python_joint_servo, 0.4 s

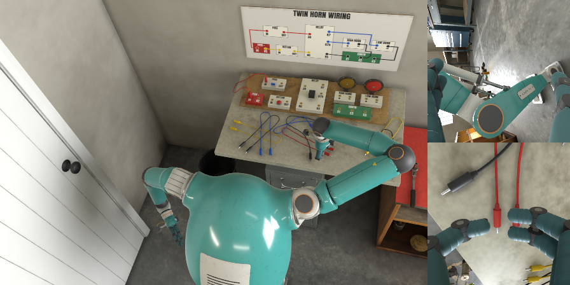R joints 150 90 -116 135 -87 73 -94, 427 -250 895, 21 -7 -97, 94 -24 22, 19, tips 0 -18 129, 12 18 131, -12 18 130. L joints 46 56 -112 53 -20 69 -1, 24 370 455, -68 -63 -38, 24 29 -93, 126, tips 0 75 145, 12 -74 147, -12 -74 147. Torso joints 361. Base. Camera -509 -291 2340, 50 29 -82, 29 -94 -16
right.servo_j([2.621, 1.568, -2.017, 2.357, -1.516, 1.270, -1.647])
right.gripper.move(0.019)
right.move_thumb(0.000, -0.018, 0.129)
right.move_index(0.012, 0.018, 0.131)
right.move_middle(-0.012, 0.018, 0.130)
left.servo_j([0.799, 0.979, -1.958, 0.930, -0.356, 1.211, -0.020])
left.gripper.move(0.126)
left.move_thumb(0.000, 0.075, 0.145)
left.move_index(0.012, -0.074, 0.147)
left.move_middle(-0.012, -0.074, 0.147)
torso.move(0.361)
base.move(0.000, 0.000, 0.000)

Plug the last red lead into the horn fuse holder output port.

right.servo_j([2.593, 1.560, -2.026, 2.357, -1.547, 1.252, -1.610])
right.move_thumb(0.000, -0.019, 0.130)
right.move_middle(-0.012, 0.018, 0.131)
left.servo_j([0.799, 0.978, -1.958, 0.929, -0.356, 1.211, -0.020])
